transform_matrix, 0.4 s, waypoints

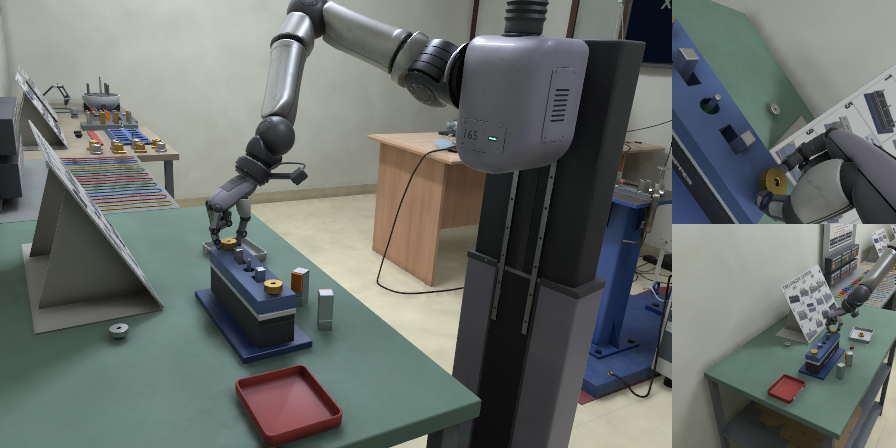R 463 -249 107, 0 0 -100, 100 -2 0, 11, tips 15 23 104, 13 56 105, 6 38 53, -8 36 47. Base. Camera 886 547 436, -61 -73 -31, -78 63 5
matrix: 0.025 1.000 0.002 0.463 1.000 -0.025 -0.002 -0.249 -0.002 0.002 -1.000 0.107; gripper: 0.011; thumb: 0.015 0.023 0.104; index: 0.013 0.056 0.105; middle: 0.006 0.038 0.053; ring: -0.008 0.036 0.047
base: 0.000 0.000 0.000

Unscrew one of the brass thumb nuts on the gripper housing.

matrix: 0.104 0.995 0.002 0.462 0.995 -0.104 -0.001 -0.249 -0.001 0.002 -1.000 0.107; gripper: 0.015; thumb: 0.015 0.020 0.104; index: 0.012 0.060 0.105; ring: -0.008 0.035 0.048
